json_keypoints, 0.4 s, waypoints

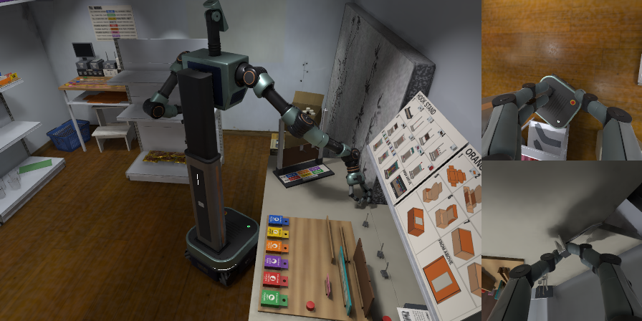R 154 -822 842, -30 -48 -83, 81 -59 4, 15, tips 0 -7 144, 12 14 145, -12 37 147. L 52 292 871, -34 14 -93, 82 52 -22, 39, tips 0 29 146, 12 -28 146, -12 -28 147. Base. Camera -1130 -1109 1878, 65 53 -55, 62 -79 -3
{"right": {"points": [190.0, -764.7, 941.0, 139.4, -811.4, 841.1, 167.9, -832.2, 842.6], "thumb": [0.0, -6.5, 144.2], "index": [11.5, 14.3, 144.5], "middle": [-11.5, 37.4, 146.8]}, "left": {"points": [92.5, 274.5, 983.1, 76.6, 307.1, 864.9, 27.6, 275.9, 877.9], "thumb": [0.0, 28.7, 145.7], "index": [11.5, -27.6, 146.2], "middle": [-11.5, -28.2, 146.8]}, "base": [0.0, 0.0, 0.000]}

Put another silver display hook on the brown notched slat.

{"right": {"points": [189.2, -763.9, 963.7, 144.4, -814.8, 864.2, 160.9, -826.9, 865.0], "thumb": [0.0, 2.3, 140.1], "index": [11.5, 2.9, 140.0], "middle": [-11.5, 38.1, 146.8]}, "left": {"points": [92.2, 274.8, 983.1, 76.4, 307.4, 864.9, 27.3, 276.1, 877.9], "index": [11.5, -28.0, 146.2], "middle": [-11.5, -28.1, 146.9]}, "base": [-0.2, -0.1, 0.000]}
